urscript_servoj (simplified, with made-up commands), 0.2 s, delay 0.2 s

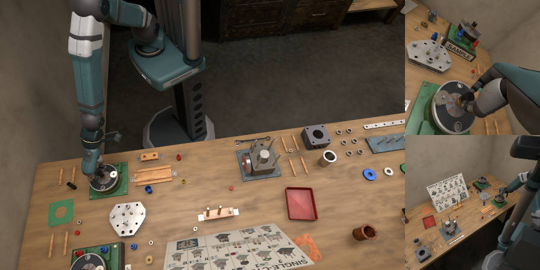R joints -37 39 111 -10 -1, 509 361 110, 5 3 -100, 79 61 6, 7, tips 16 31 124, 16 61 125, 6 44 63. Torso joints 674. Base. Camera 361 872 1014, -27 -41 -87, -83 56 -1
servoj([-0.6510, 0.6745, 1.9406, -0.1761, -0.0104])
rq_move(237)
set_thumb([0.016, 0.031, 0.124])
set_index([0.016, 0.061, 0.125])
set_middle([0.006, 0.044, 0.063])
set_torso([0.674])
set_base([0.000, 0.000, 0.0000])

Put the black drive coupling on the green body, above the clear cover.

servoj([-0.6502, 0.6759, 1.9411, -0.1771, -0.0105])
rq_move(217)
set_thumb([0.015, 0.024, 0.124])
set_index([0.015, 0.067, 0.125])
set_middle([0.006, 0.043, 0.063])
set_base([0.000, 0.000, -0.0003])
